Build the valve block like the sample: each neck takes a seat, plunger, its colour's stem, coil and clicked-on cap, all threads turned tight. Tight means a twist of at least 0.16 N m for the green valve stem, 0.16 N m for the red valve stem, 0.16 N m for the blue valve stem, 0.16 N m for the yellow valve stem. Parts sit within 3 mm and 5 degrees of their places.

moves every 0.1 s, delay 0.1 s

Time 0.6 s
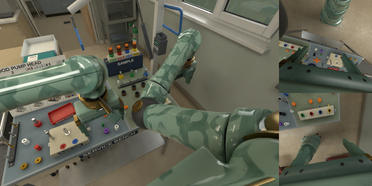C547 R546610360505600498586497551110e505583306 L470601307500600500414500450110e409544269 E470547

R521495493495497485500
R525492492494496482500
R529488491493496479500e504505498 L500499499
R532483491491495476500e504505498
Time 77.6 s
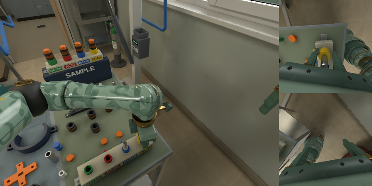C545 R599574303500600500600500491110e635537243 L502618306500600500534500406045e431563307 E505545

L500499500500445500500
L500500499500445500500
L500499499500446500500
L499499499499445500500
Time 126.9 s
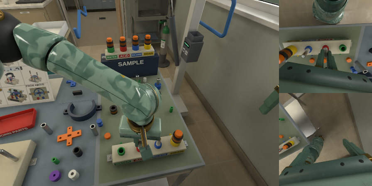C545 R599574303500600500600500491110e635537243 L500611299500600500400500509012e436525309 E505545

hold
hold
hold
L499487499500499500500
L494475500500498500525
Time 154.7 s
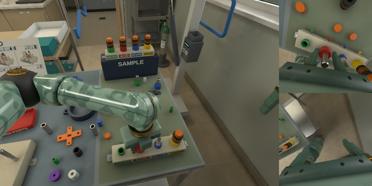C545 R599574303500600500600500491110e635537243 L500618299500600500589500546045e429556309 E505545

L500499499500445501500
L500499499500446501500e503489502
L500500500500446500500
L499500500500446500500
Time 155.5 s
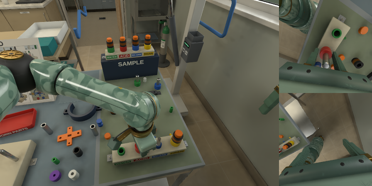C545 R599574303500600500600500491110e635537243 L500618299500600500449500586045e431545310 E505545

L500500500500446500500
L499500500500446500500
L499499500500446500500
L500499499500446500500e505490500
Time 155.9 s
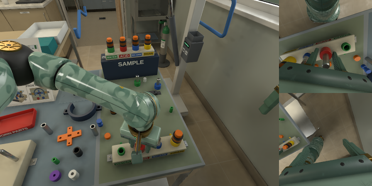C545 R599574303500600500600500491110e635537243 L500618299500600500403500523045e433540311 E505545

L500500499500449500500
L500500500500468500500
L499499500500489500500
hold
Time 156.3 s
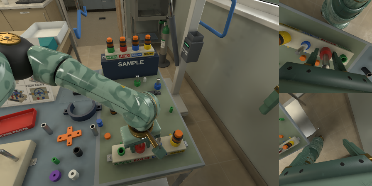C545 R599574303500600500600500491110e635537243 L500618299500600500406500466045e434536311 E505545

L500499500500500500479
hold
L500500499
hold
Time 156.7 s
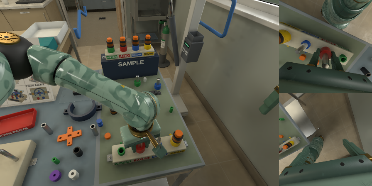C545 R599574303500600500600500491110e635537243 L500618299500600500406500465035e434536311 E505545

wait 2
L500500499500523500500
L501500499500545500500
L501500499500553500500
L501500499500553500500
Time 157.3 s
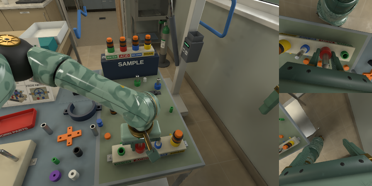C545 R599574303500600500600500491110e635537243 L500618299500600500400500497035e434538311 E505545

L501500499500554500500e495516500
L501500499499554499500
L501500499499554500500
L501500499500554500500
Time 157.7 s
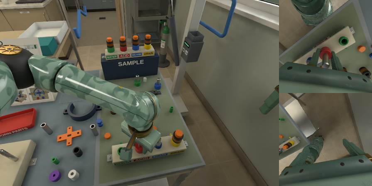C545 R599574303500600500600500491110e635537243 L500618299500600500427500568035e432543310 E505545

L501500499500554499500
L502500499499554499500
L502500499499553499500
L502500499499555499500
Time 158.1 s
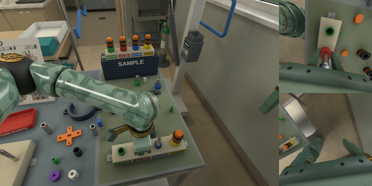C545 R599574303500600500600500491110e635537243 L500618299500600500497500600035e431548310 E505545

L502500498499554500500e497516497
L502500498499554500500
L502500498499554499500
L502499498499554499500
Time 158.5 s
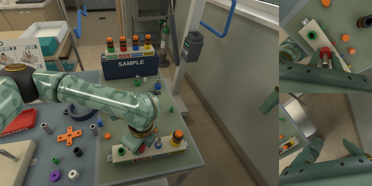C545 R599574303500600500600500491110e635537243 L500618299500600501569500572035e430554309 E505545

L502499498499554500500
L502499498499554500500
L502499498499554500500
L502499498499553500500
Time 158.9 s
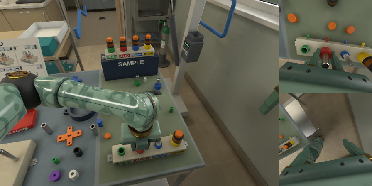C545 R599574303500600500600500491110e635537243 L500619299500600500600500501035e429558308 E505545

L502499498500554500500e500515496
L502499498500555499500
L502499498500554499500
L503499498500554499500
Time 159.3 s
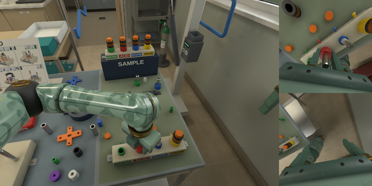C545 R599574303500600500600500491110e635537243 L500619299500600500571500429035e429564306 E505545

L503499498500554499500
L503499498500550499510e502514495
L503499498499533499500
L503499498499512499500
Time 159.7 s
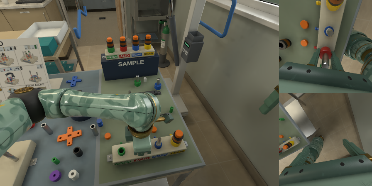C545 R599574303500600500600500491110e635537243 L500619299500600501502501400035e429568305 E505545

L500500500500483500500
L499500500500459500500
L499499500500449500500
L499499500500446500500e500491503
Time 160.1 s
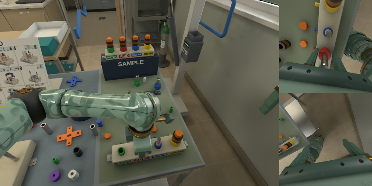C545 R599574303500600500600500491110e635537243 L500618299500600500519500402045e429567305 E505545

L500500500500447500500
L500500499500446500500
L500499500500446500500
L500500499500446501500
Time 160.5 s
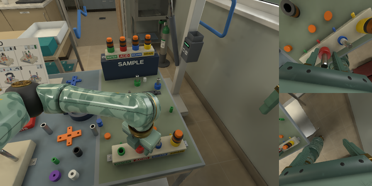C545 R599574303500600500600500491110e635537243 L500618299500600500584500445045e429562307 E505545

L499500499500447501500
L499499500500446500500e500490502
L499499500500446500500
L500500499500446500500
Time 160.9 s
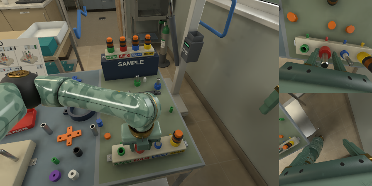C545 R599574303500600500600500491110e635537243 L500618299500600500598500522045e429557308 E505545

L500500500500447500500
L500500500500447500500
L500499500500446500500e501491502
L500499499500447500500
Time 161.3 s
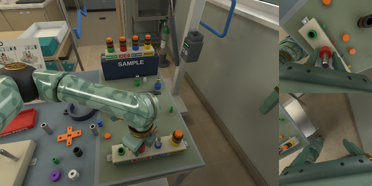C545 R599574303500600500600500491110e635537243 L500619299500600500552500585045e430552309 E505545

L499500499500447500500
L499499500500446500500
L500499500500447500500
L500499500500447500500e503490501
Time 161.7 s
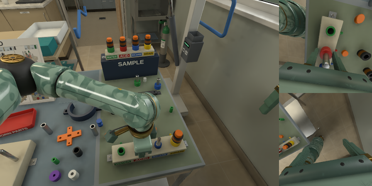C545 R599574303500600500600500491110e635537243 L500618299500600500476500597045e431547310 E505545

L500500499500446500500
L499500499500446500500
L499500500500446500500
L500499500500447500500e504491500
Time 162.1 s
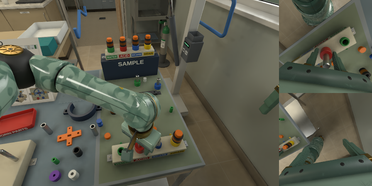C545 R599574303500600500600500491110e635537243 L500618299500600501414500550045e432542311 E505545

L500499500500447500500
L499500499500451500500
L500500499500468500500
hold
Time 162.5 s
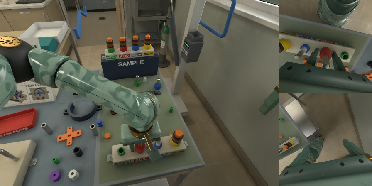C545 R599574303500600500600500491110e635537243 L500619299500600500403500475045e434537311 E505545

L500499500
L499499500500500500479
hold
hold
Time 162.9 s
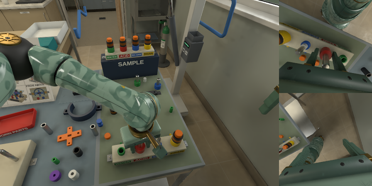C545 R599574303500600500600500491110e635537243 L500619299500600500406500465035e434536311 E505545

hold
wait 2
L500500500500523500500
L501500500500546499500
L501500500500555499500
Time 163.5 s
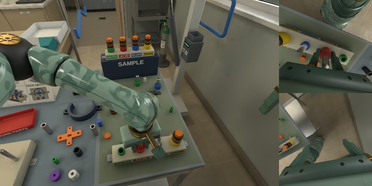C545 R599574303500600500600500491110e635537243 L500619299500600500403500477035e434537311 E505545

L501500500500555499500
L501499500500556499500e495515499
L501499499499556499500
L502499499499556499500
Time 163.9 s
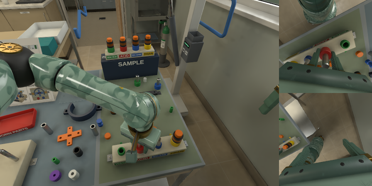C545 R599574303500600500600500491110e635537243 L500619299500600501417500556035e432542311 E505545

L502499499499555499500
L502499499499555500500
L502499499499556500500
L502499499499556499500e497516498
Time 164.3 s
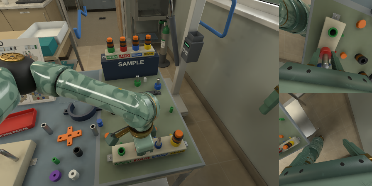C545 R599574303500600500600500491110e635537243 L500619299500600500484500599035e431547310 E505545

L502499499499555499500
L502499498499555499500
L502499498499556499500
L502499498499556500500
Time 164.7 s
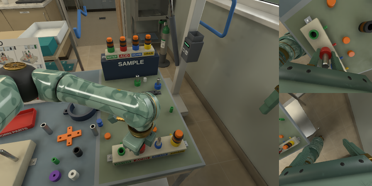C545 R599574303500600500600500491110e635537243 L500619299500600500562500579035e430553309 E505545

L502499498499556500500
L502499498499555500500e500515496
L502499498500555500500
L502499498500556499500
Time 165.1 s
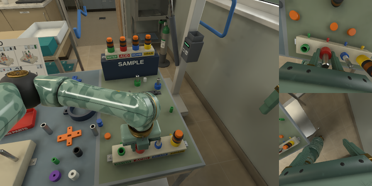C545 R599574303500600500600500491110e635537243 L500619299500600500600500508035e429558308 E505545

L502499498499556499500
L502499498499556500500
L502499498500553499500
L502499498500544499500
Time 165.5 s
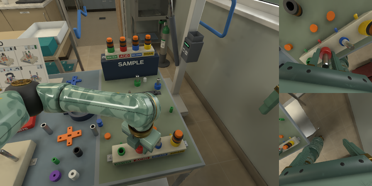C545 R599574303500600500600500491110e635537243 L500619299499600500574501432035e429563306 E505545

L502499498500534499500e501511497
L502499498499530499500
L502499498499528499500
L502499498500518499500
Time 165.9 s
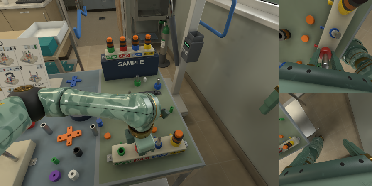C545 R599574303500600500600500491110e635537243 L500619299499600501527501404035e429567305 E505545

hold
hold
L501499498499502500512
hold
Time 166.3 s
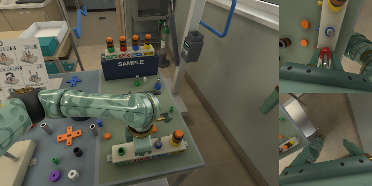C545 R599574303500600500600500491110e635537243 L500619299500600501514501401035e429568305 E505545

L501499499
hold
hold
hold
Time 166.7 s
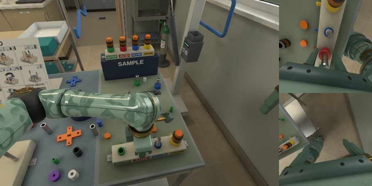C545 R599574303500600500600500491110e635537243 L500619299500600500512500401047e429568305 E505545

hold
L500487499500495500500
L499473499500490500500
L497461500501488500500
L493455501500487501500
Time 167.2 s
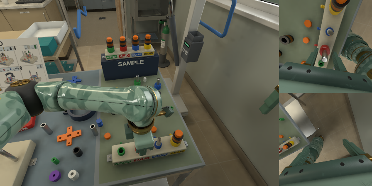C545 R599574303500600500600500491110e635537243 L500611299500600500521500402047e429563307 E505545

L478459504500487501500
L462468508500488500500e462474495
L452477510499488500500e452484488
L450483511499487500500
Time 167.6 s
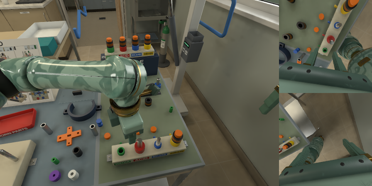C545 R599574303500600500600500492110e635538243 L489595301500600501539501408047e420548308 E505545

L450485511500487500500
L450486511500488501500
L448485512500488501500
L448485512499488500500
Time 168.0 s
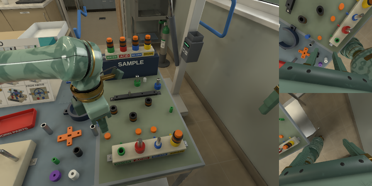C545 R599575303500600500600500492110e635538243 L467589306500600501555500417047e399543300 E505545

L448486511499487500500
L449486512500487501500
L449486512500488501500
L449486512500488501500
